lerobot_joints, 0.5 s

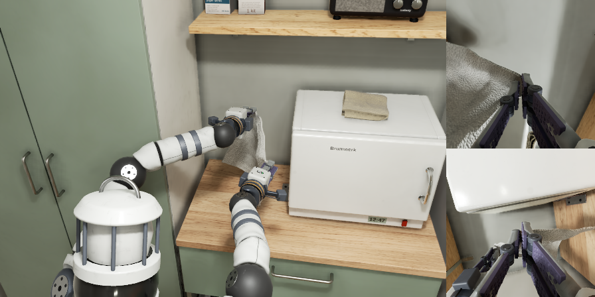R joints 143 -18 57 52 -130 -26 16, 641 215 1090, 86 49 -14, -21 9 -97, 3. L joints 156 23 37 56 -114 -47 -11, 708 385 1183, 84 51 -18, 14 12 98, 3. Torso joints 387. Camera -68 -513 1798, 50 68 -53, 79 -62 -4
{"right_j1.pos": 143.0, "right_j2.pos": -17.6, "right_j3.pos": 56.8, "right_j4.pos": 52.5, "right_j5.pos": -130.5, "right_j6.pos": -26.1, "right_j7.pos": 15.7, "right_grip.pos": 2, "left_j1.pos": 155.9, "left_j2.pos": 22.8, "left_j3.pos": 37.5, "left_j4.pos": 56.1, "left_j5.pos": -113.8, "left_j6.pos": -47.2, "left_j7.pos": -11.3, "left_grip.pos": 3, "t1.pos": 386.9}

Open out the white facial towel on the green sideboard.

{"right_j1.pos": 143.0, "right_j2.pos": -18.8, "right_j3.pos": 51.3, "right_j4.pos": 46.0, "right_j5.pos": -127.5, "right_j6.pos": -17.3, "right_j7.pos": 5.4, "right_grip.pos": 0, "left_j1.pos": 152.6, "left_j2.pos": 24.0, "left_j3.pos": 36.0, "left_j4.pos": 52.0, "left_j5.pos": -119.4, "left_j6.pos": -36.7, "left_j7.pos": -10.4, "left_grip.pos": 5, "t1.pos": 386.9}
